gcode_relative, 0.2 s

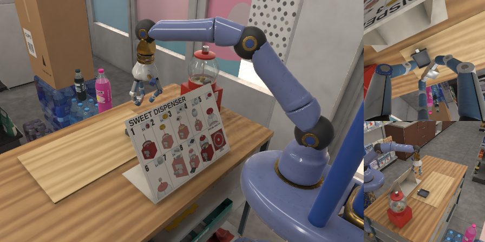R 608 210 246, 6 2 -100, 82 56 6, 51, tips 0 -26 143, 34 13 146, -34 13 145. Base. Camera -85 806 766, 53 -63 -56, -74 -67 5

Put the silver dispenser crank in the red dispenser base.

G91 G1 X-10.0 Y-31.7 Z41.8 A0.0 B-0.2 C-4.5 S35.8
